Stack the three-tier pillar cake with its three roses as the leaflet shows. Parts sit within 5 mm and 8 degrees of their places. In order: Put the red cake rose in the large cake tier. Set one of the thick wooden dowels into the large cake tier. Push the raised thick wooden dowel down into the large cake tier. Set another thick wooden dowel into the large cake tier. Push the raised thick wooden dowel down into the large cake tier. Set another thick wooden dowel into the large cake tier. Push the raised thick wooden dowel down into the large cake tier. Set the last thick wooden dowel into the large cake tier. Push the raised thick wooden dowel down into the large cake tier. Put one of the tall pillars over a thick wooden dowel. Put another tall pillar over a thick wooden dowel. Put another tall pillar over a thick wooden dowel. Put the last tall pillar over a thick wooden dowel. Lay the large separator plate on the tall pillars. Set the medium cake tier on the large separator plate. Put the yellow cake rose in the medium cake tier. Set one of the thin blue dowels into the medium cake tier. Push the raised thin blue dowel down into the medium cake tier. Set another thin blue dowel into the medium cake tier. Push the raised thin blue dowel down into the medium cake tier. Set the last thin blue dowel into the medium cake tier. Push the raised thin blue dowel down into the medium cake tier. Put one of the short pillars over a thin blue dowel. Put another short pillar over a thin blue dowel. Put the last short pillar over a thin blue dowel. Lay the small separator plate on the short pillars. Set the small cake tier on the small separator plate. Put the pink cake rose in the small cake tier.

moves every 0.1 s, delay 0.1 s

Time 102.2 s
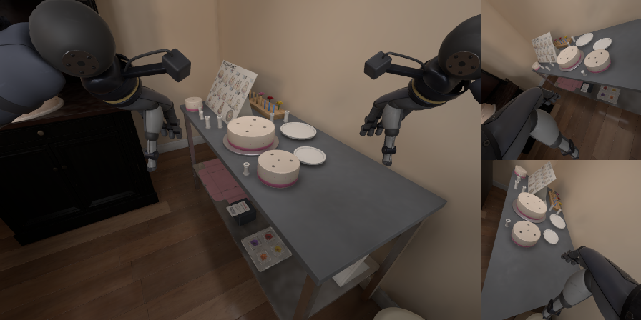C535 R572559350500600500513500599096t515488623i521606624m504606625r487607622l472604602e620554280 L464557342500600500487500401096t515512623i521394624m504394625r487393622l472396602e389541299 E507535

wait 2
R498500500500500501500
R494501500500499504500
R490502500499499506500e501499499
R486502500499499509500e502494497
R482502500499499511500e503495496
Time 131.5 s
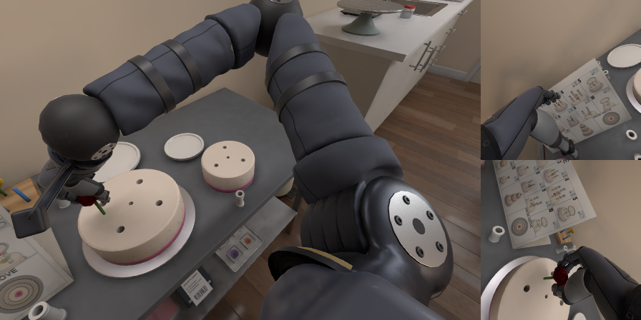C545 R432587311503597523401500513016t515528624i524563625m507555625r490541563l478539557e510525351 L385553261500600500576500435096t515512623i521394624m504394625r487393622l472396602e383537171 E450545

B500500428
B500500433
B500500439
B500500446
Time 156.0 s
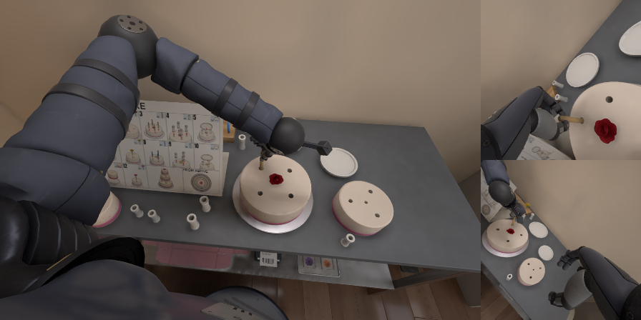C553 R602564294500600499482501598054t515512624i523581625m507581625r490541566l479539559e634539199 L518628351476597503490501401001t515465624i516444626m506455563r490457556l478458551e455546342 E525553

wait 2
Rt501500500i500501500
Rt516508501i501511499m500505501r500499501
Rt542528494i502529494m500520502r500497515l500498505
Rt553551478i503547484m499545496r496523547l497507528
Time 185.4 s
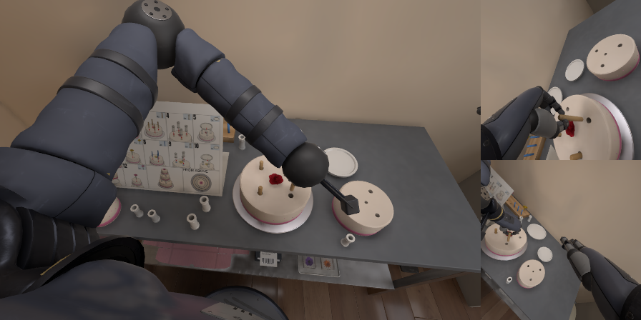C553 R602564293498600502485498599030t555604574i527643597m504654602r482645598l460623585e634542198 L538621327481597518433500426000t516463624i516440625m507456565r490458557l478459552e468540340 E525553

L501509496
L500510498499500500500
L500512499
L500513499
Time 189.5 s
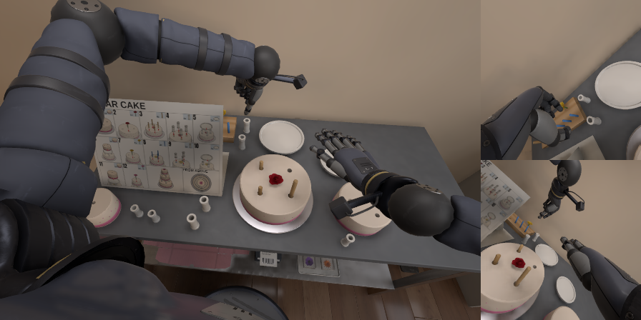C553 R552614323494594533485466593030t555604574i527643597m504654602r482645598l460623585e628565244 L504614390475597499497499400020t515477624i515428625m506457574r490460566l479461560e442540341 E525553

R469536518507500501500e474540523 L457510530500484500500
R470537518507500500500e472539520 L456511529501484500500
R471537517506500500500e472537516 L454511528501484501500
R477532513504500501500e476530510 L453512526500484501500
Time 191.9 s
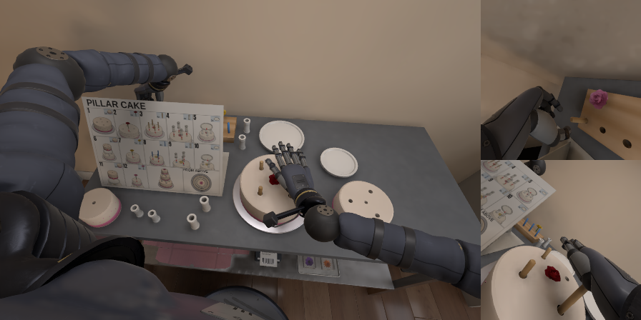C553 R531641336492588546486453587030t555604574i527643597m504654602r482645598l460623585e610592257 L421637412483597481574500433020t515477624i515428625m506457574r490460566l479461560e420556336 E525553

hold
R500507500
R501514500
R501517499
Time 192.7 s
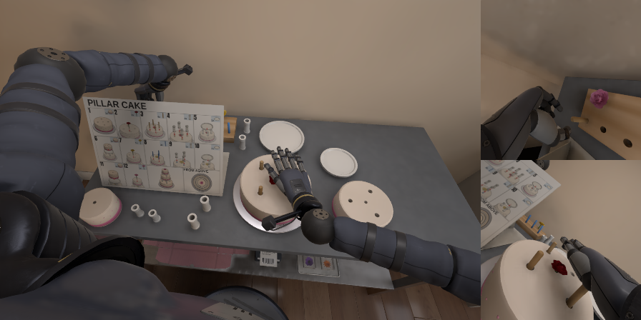C553 R531647337493588546486453587030t555604574i527643597m504654602r482645598l460623585e609596257 L421637412483597481574500433020t515477624i515428625m506457574r490460566l479461560e420556337 E525553

R503533500e494516492
R503534499e493518490
R503538498
R502533500
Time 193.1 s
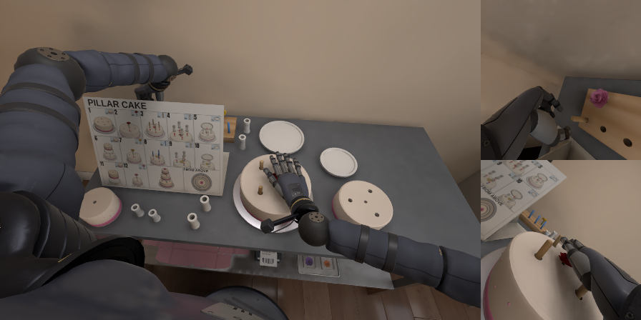C553 R532653337494589545485455588030t555604574i527643597m504654602r482645598l460623585e607597258 L421637412483597481574500433020t515477624i515428625m506457574r490460566l479461560e420556337 E525553

R501529500
R501523501
hold
hold
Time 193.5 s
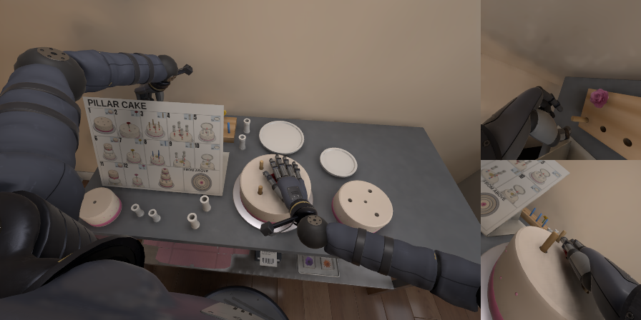C553 R532656337494589545485455588030t555604574i527643597m504654602r482645598l460623585e606600257 L421637412483597481574500433020t515477624i515428625m506457574r490460566l479461560e420556338 E525553

hold
R501508501 L501510503t500496500i500505500
R502493500 L502518502
R504476500502501502500e511489498 L502523501499501501500i500505500
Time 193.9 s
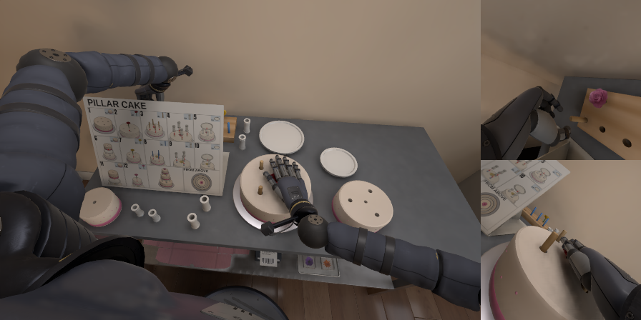C553 R532656336494590544485456589030t555604574i527643597m504654602r482645598l460623585e606599256 L421639412483597481574500433017t515476624i515430625m506457574r490460566l479461560e420556337 E525553

R509459497e518477500 L501520500t500497500i500505500
R517453489499500501500e525468496 L500512498500500500500t500497500i500505500
R525454484496500500500e530464489 Li500505500
R530456483495500499500e531460485 Lt500497500i501506500
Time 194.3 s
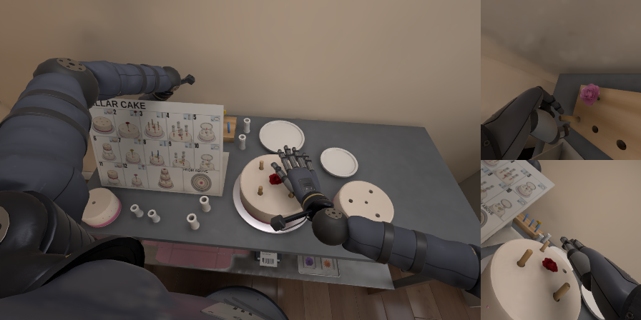C553 R537640333493590543486457589030t555604574i527643597m504654602r482645598l460623585e613591255 L421646411482596480574500433011t515472624i515436626m506457574r490460566l479461560e423561337 E525553

R531458482494500499500e529458482 Lt500497500i501506500
R532459481493499499500e527456478 Lt500497500i501506500
R532459481493499499500e524455475 Lt500497500i500506500
R532459481493500499500e521455472 Lt500497500i500506500
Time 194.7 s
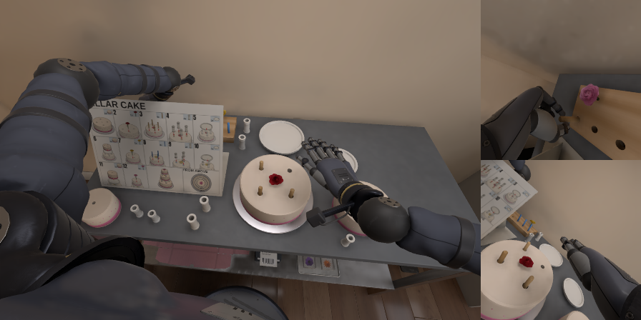C553 R550622325494594535485465592030t555604574i527643597m504654602r482645598l460623585e625573247 L421646411482596480574500433004t515469624i516443626m506457574r490460566l479461560e423561337 E525553

R532459481492500499500e518457468 Lt500501500i500502499
R533461481492500499500e515459464 Lt500495498i501507497m500500499r500499499l500500499
R533461481492500499500e511462462 Lt501489497i502511495m500500497r500500497l500500497e500500500
R533461481492500499500e508466460 L500500500t501485496i502513495l501500497
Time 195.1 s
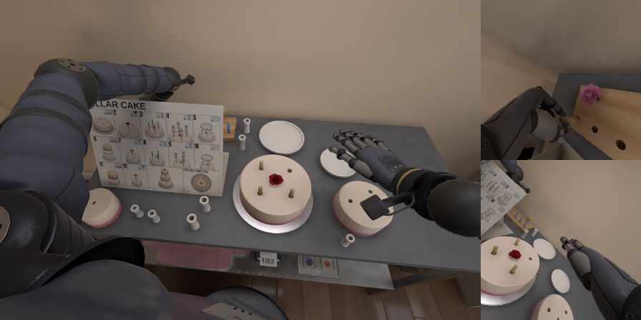C553 R565605316496597525485475596030t555604574i527643597m504654602r482645598l460623585e633555233 L421647411482596480574500433003t515469624i516446625m506457574r490460565l478461559e423561337 E525553

R533461481492500499500 Lm500500497r500500497
R534461480493500499500 Lt501486496i502513495m500500497r500500497l501499498
R534462480493500499500 Lm500500497r500500497l501500498
R534462480493500500500 Lt502487496m500500497r500500497l500500498
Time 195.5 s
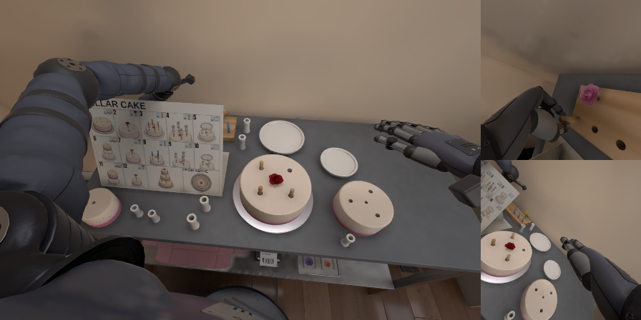C553 R579588307497599515485485598030t555604574i527643597m504654602r482645598l460623585e635543216 L421646411482596480574500433001t515467624i516445625m506457570r490460562l479460556e423561337 E525553

R534462480493500500500 Lm500500497r500500497l500500498
R534463479493500499500
R533465479494500499500 Lm500500497r500499498l500499498
R529471482495500500500
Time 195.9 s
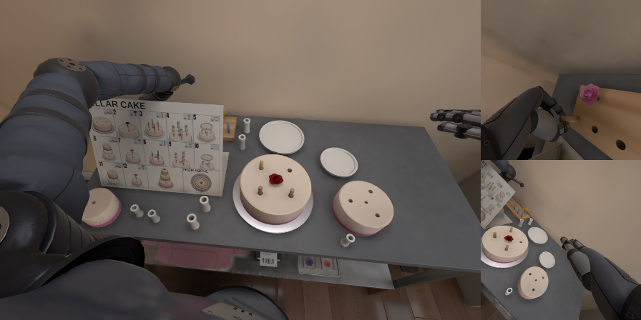C553 R594572298498600506485494599030t555604574i527643597m504654602r482645598l460623585e635541203 L421646412482596480574500433001t515467624i516446625m506456567r491460559l479460554e423561337 E525553

R523479486496500500500
R513488493 Lm500499498r499499499l500499498
hold
R500500500
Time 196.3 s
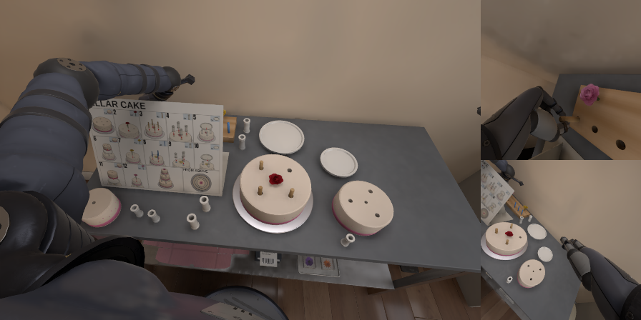C553 R602564293498600502485498599030t555604574i527643597m504654602r482645598l460623585e634541198 L421646412482596480574500433002t515467624i516446625m506456564r490459557l478459552e423561337 E525553

Lm500499499r500499499
hold
hold
L500487500
L501474501
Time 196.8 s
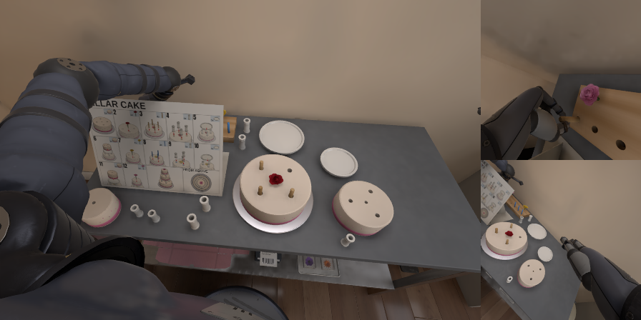C553 R602564293498600501485498599030t555604574i527643597m504654602r482645598l460623585e634541198 L421646412482596480574500433002t515467624i516446625m506454563r490458556l478458551e423561337 E525553

L505466504500503500500
L512465506500506500500
L525465505500509500500
L536467502500511500500e503479501
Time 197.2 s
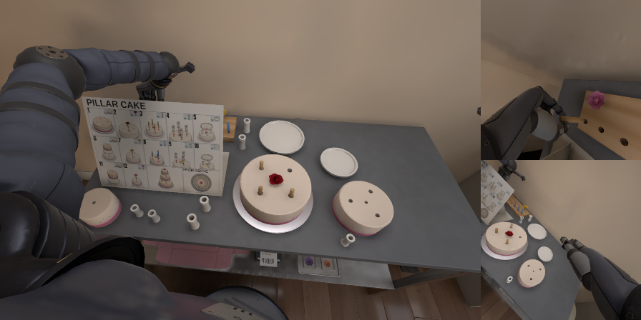C553 R602564293498600501485498599030t555604574i527643597m504654602r482645598l460623585e634541198 L423633413482596481571500430002t515467624i516446625m506454563r490458556l478458551e420554336 E525553

L544473496500513500500
L548478490500515500500
L549483486500516500500
L549486485500516500500
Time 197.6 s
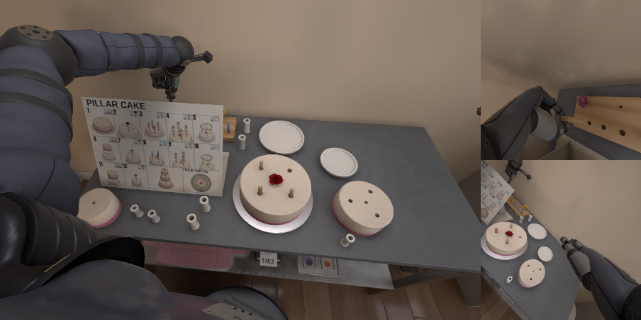C553 R602564293498600501485498599030t555604574i527643597m504654602r482645598l460623585e634541198 L441621412478596485557500417002t515467624i516446625m506454563r490458556l478458551e420547336 E525553

L549490483499517500500e507491502
L550492481499517500500e509489502
L549493480500518500500
L548494479500518500500
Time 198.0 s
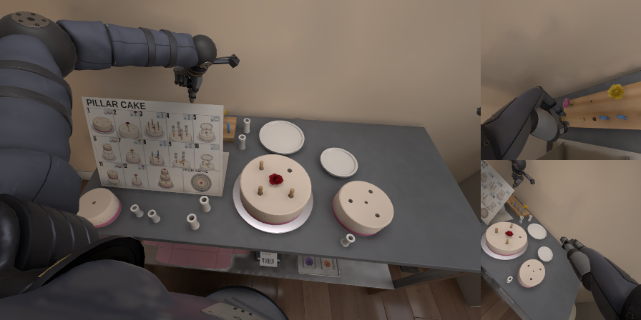C553 R602564293498600501485498599030t555604574i527643597m504654602r482645598l460623585e634541198 L462616405475596491534500406002t515467624i516446625m506454563r490458556l478458551e423543337 E525553

L547496478500518499500
L547497478500518499500e514495504
L546498477499518500500e516494504
L546498476499518500500e517495504
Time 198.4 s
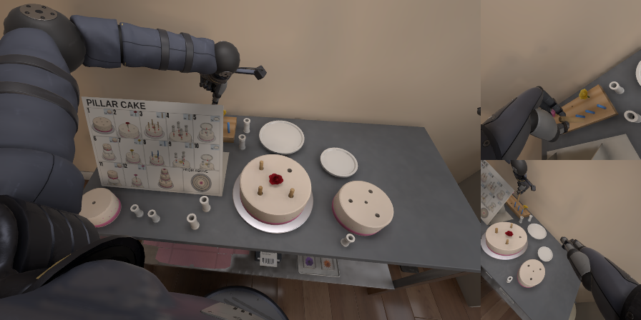C553 R602564293498600501485498599030t555604574i527643597m504654602r482645598l460623585e634541198 L482615396474596498508501400002t515467624i516446625m506454563r490458556l478458551e428541338 E525553

L546500475500518500500e517497504
L546500475500518500500e518498504
L546501473500518499500e521499504
L545502472500518499500e523500504
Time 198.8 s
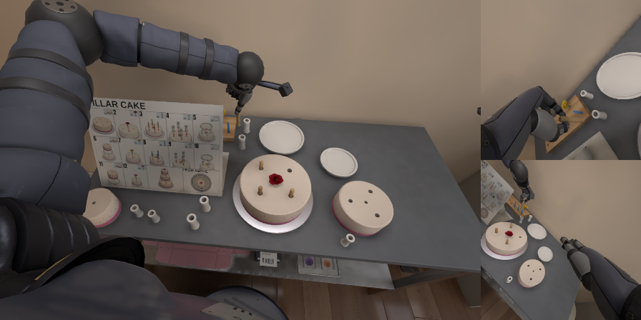C553 R602564293498600501485498599030t555604574i527643597m504654602r482645598l460623585e634541198 L502614386474596505481500402002t515467624i516446625m506454563r490458556l478458551e436539340 E525553

L545503471500517500500e523499503
L544504470499517500500e526502503
L542505469499516500500e526502502
L541506468500515499500e529501501
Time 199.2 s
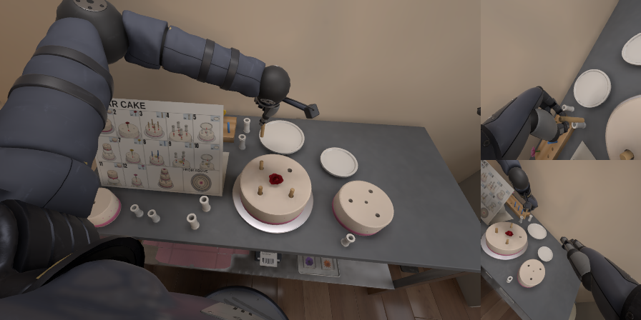C553 R602564293498600501485498599030t555604574i527643597m504654602r482645598l460623585e634541198 L521615373476596511456500410002t515467624i516446625m506454563r490458556l478458551e446539342 E525553

L538508465500514500500
L533509463500513500500
L522511466500510499500
L510510472500507499500
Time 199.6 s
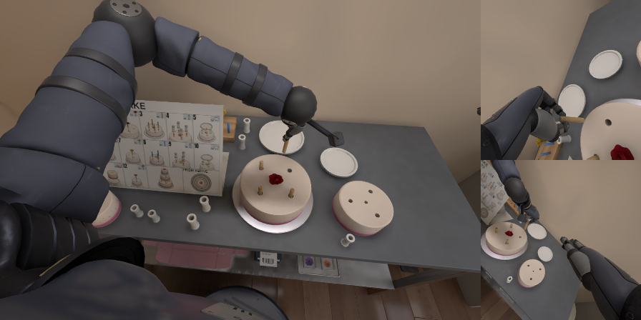C553 R602564293498600501485498599030t555604574i527643597m504654602r482645598l460623585e634541198 L538619359478596516438500421002t515467624i516446625m506454563r490458556l478458551e458541342 E525553

L502506484500504500500
L500502495
hold
L500500500
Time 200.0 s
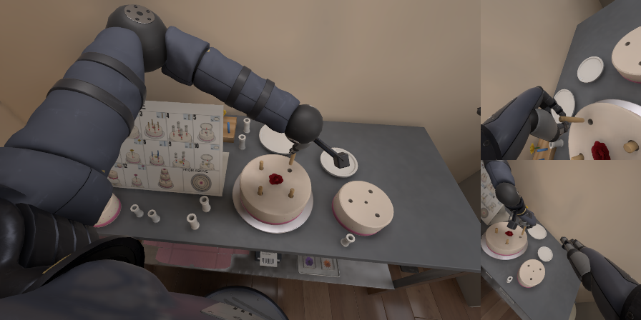C553 R602564293498600501485498599030t555604574i527643597m504654602r482645598l460623585e634541198 L540621351480596518433500426002t515467624i516446625m506454563r490458556l478458551e461543342 E525553

hold
hold
hold
L500503497498500500500
L500507495497500500500
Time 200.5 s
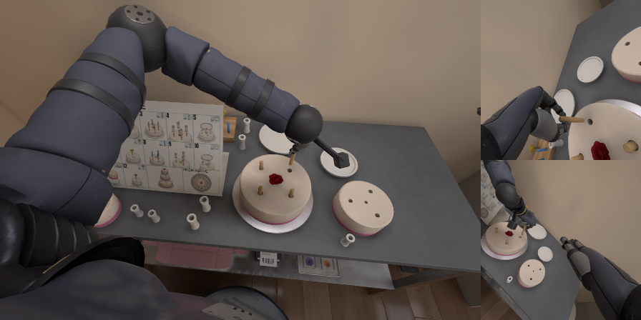C553 R602564293498600501485498599030t555604574i527643597m504654602r482645598l460623585e634541198 L540621351480596518433500426002t515467624i516446625m506454563r490458556l478458551e461543342 E525553

L500509495
L500510497499500500500e503502500
L500513499
L500513500
